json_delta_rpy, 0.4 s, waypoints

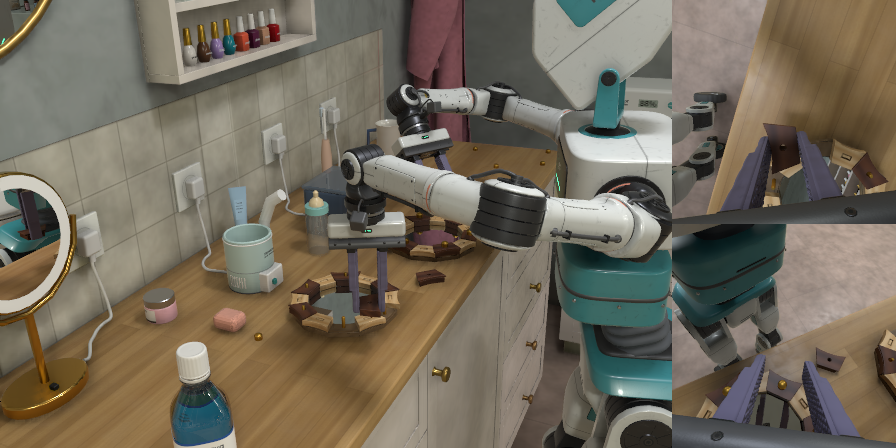R 371 -129 134, -42 49 -76, 76 64 0, 47. L 479 256 90, 0 0 -100, 98 19 0, 33. Base. Camera 276 1338 715, 21 -90 -39, -98 -21 -5

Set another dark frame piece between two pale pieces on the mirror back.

{"right": {"position": {"x": 0.2, "y": -0.2, "z": -0.2}}, "left": {"position": {"x": -8.3, "y": -73.7, "z": -11.3}, "rotation": {"roll": -0.4, "pitch": -0.2, "yaw": -24.5}, "grip": 0.20}}
